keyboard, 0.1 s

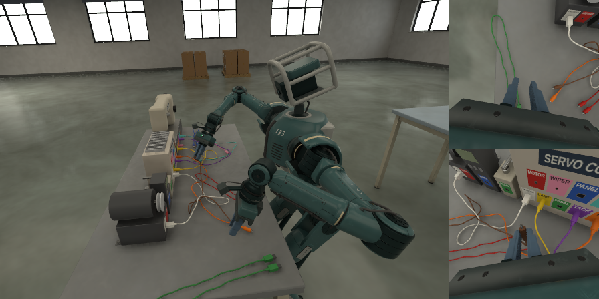R -159 555 1044, -45 78 -44, -70 0 72, 12. L 10 513 514, -37 93 2, 6 1 100, 23. Base. Camera 672, -1 45 90, 100 3 0

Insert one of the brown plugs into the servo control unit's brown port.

R> a9 r2 w20 e6 x11
